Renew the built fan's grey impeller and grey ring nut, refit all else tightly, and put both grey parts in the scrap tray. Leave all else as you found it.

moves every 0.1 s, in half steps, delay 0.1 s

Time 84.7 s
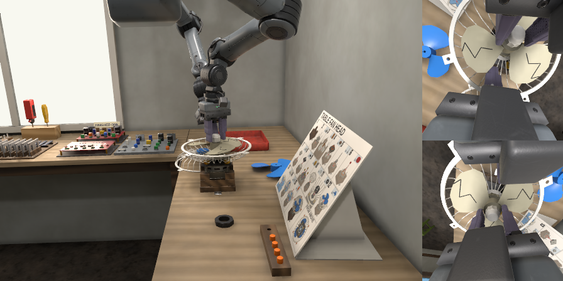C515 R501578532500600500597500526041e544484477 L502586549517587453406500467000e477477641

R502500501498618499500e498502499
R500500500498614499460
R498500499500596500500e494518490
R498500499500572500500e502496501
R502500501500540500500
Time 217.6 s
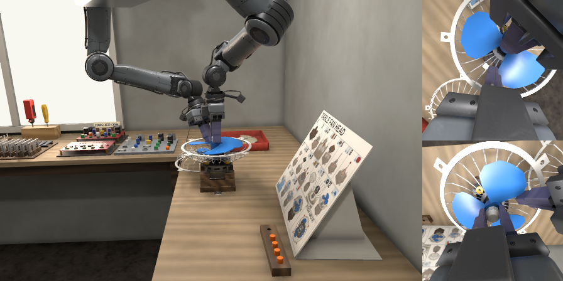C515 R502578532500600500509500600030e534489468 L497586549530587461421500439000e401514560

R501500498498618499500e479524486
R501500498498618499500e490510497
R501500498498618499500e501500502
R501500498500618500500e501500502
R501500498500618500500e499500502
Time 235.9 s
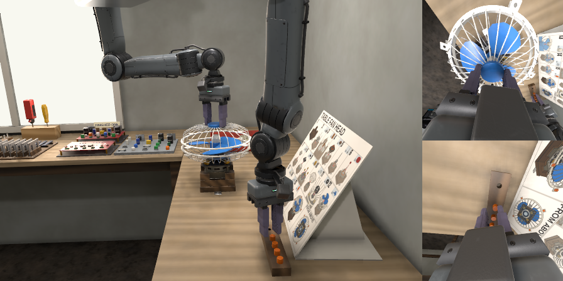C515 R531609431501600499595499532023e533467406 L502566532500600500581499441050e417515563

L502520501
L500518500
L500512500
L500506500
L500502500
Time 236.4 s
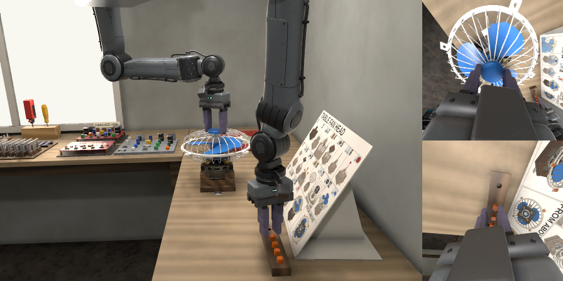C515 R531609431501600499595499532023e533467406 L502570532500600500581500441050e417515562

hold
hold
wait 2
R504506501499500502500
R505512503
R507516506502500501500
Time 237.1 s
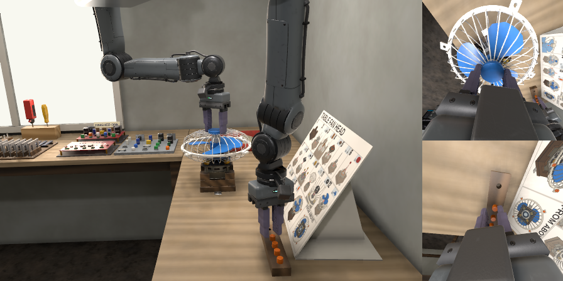C515 R532610432500600499595500532023e533469407 L502570532500600500581500441050e416515562

R505518503
R504516501
R502512501
R500510500
hold
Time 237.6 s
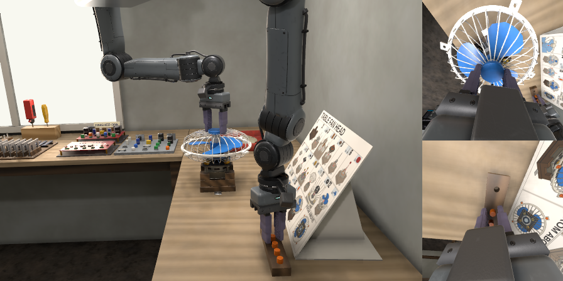C515 R533614432500600500595500532023e533472409 L502570532500600500581500441050e416515562

R500504500
R500504500499500502477
hold
hold
hold
hold
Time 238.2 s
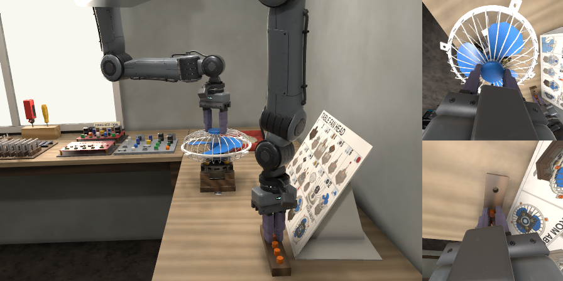C515 R533614432499600500595501533012e533472409 L502570532500600500581500441050e417515562

hold
hold
hold
L500500500500500500500
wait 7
R498500499 L500500500500500500514
R498494499 L500498500
R500484500 L500490500
R500476500 L500480500
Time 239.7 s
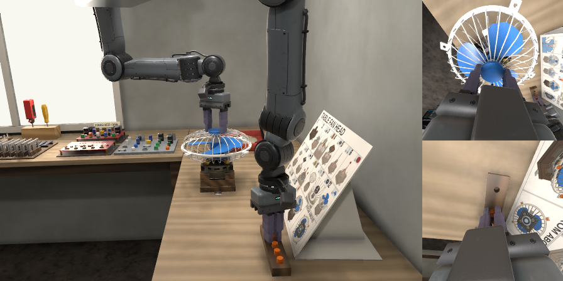C515 R533613432499600500595501532012e533470408 L502570532500600500581500441057e417515562

R501472502500498500500 L499476510
R500470506500496500500 L498474524500500500460
R502468525500488500500 L498482547500500500460
R502466546500478500500 L498494570500500500460
R503464567500470500500 L496502588
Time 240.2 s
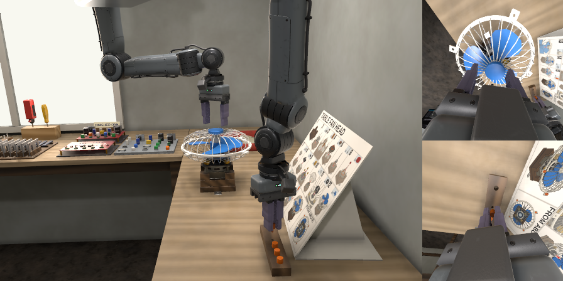C515 R533605436499600500592501539012e534465406 L502564539500600500581500441064e414515564

R504464580500464500500 L495506598500500500460
R505462590500458500500 L496510602500500500460
R506460597500454500500e532498544 L498510603500500500472
R507460599500454500500e536498553 L496510602
R507460601500454500500e535500557 L495510604
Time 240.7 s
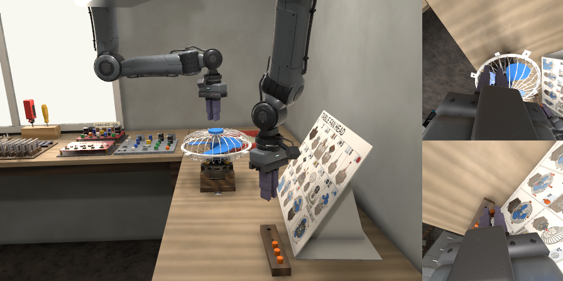C515 R534594459500600500571500570012e542463415 L500566566500600499581499441001e410515563

R505460600500454500500e532500560 L495510604
R503460600500454500500e532498566 L496508602
R501462599500452500500 L496508602
R497462598500452500500 L497508598
R494462600499454502500 L497508584
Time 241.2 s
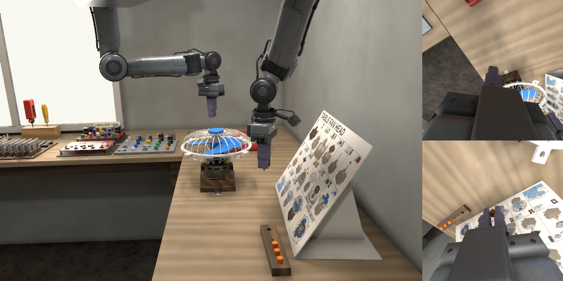C515 R535583487500600500533500594012e550463434 L499569595500600499581499441000e415515563

R494462600499454502500 L497506565
R492462601500454500500 L498504545
R489464598500452500500e514486597 L499502529
R486466600500452500500 L498502516
R486470602500452500500 L500500508
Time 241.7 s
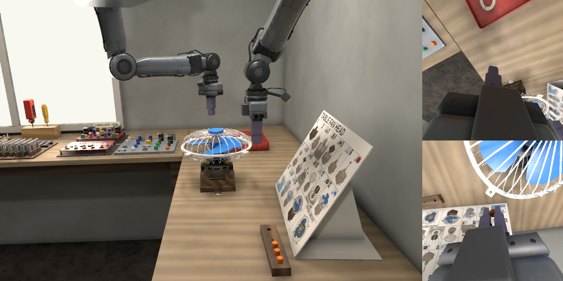C515 R532573514500600500488500599012e554461459 L498570609500600499581499441000e419515565

R481478605500452500500
R479486604500452500500
R477496602502450501500
R478506598502452501500
R483518582500462500500
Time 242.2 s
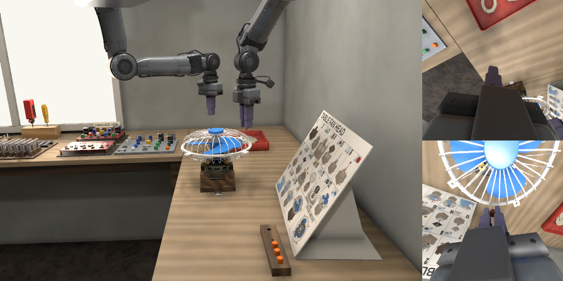C515 R527569542499600500444500583012e548460486 L498570609500600499581500441000e419515565

R486528562501472498500
R491528535502482499500
R495524513
R499516502500498500500e492506508
R500510500e496498507
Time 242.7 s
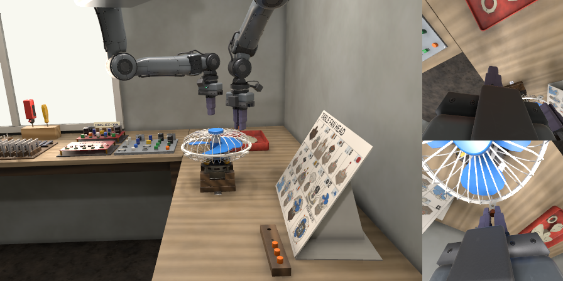C515 R524575554500600500430500571012e541463496 L498570609500600499581500441000e419515565

hold
hold
L500500500
hold
hold
hold
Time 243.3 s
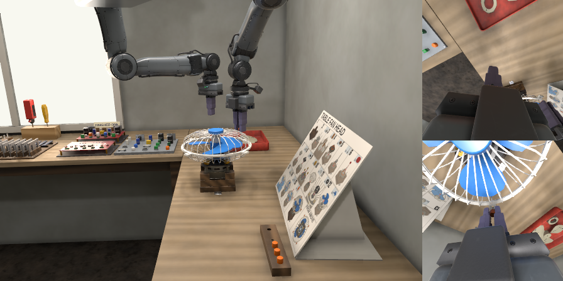C515 R524576554500600500429500571012e541463497 L498570609500600499581500441000e419515565

hold
R500504500
R500508500
R500508500
R502508501
R502508501
R500508500
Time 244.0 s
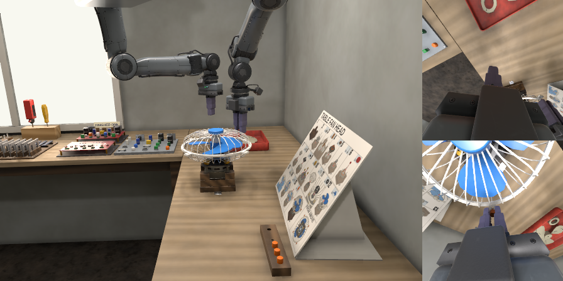C515 R524578554500600500430500571012e540464497 L498570609500600499581500441000e419515565

R498506499
R500504500
R500504500
R500506500
R500506500
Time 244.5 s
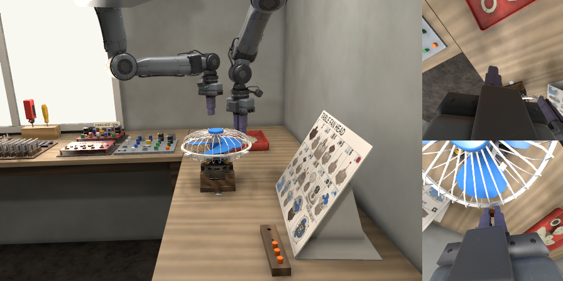C515 R524579554500600500430500571012e540465497 L498570609500600499581500441000e419515565

R499504502
R499504502
R500504500
R500506500
R500508500
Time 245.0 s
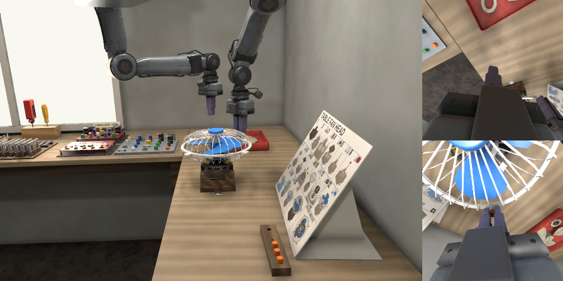C515 R524581554500600500429500571012e539466498 L498570609500600499581500441000e419515565

R500506500
hold
hold
R500502500500500500511
hold
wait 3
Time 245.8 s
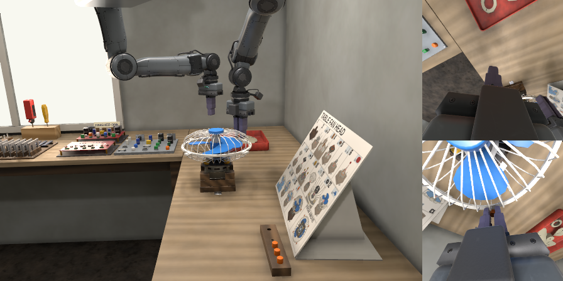C515 R524582554500600500429500571014e539466498 L498570609500600499581500441000e419515565

hold
R498494499
R498482499
R503470497
R506462493
